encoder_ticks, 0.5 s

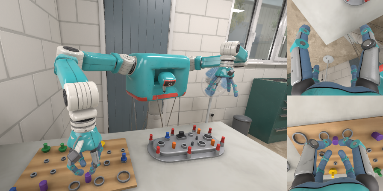R joints 63 85 -75 79 -81 74 -17, 454 -559 941, 0 0 -100, -91 -40 0, 26, tips 0 -20 123, 19 0 123, 0 19 123, -20 0 123. L joints 89 46 -63 106 -80 99 -11, 412 122 1092, 0 0 -100, 0 -100 0, 126, tips 0 73 123, 73 0 123, 0 -73 123, -73 0 123. Torso joints 478. Base. Camera 812 -593 1253, -83 49 -27, 50 86 4
2761,3012,1194,2944,1129,2895,1852,26,0,-20,123,19,0,123,0,19,123,-20,0,123,3066,2572,1331,3250,1135,3172,1926,126,0,73,123,73,0,123,0,-73,123,-73,0,123,478,0,0,2048

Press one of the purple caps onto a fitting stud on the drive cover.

2736,2994,1188,2931,1121,2862,1850,18,0,-15,123,14,0,123,0,15,123,-15,0,123,3066,2572,1331,3250,1135,3172,1926,126,0,73,123,73,0,123,0,-73,123,-73,0,123,478,0,0,2048
